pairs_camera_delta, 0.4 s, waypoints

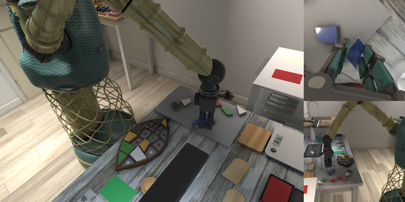R 216 81 790, 11 75 65, -30 65 -70, 30. Camera 668, -10 -75 -65

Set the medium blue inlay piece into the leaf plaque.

position x=-64 y=+7 z=+3 rotation rx=-3.5 ry=-26.6 rz=-22.8 grip=-6
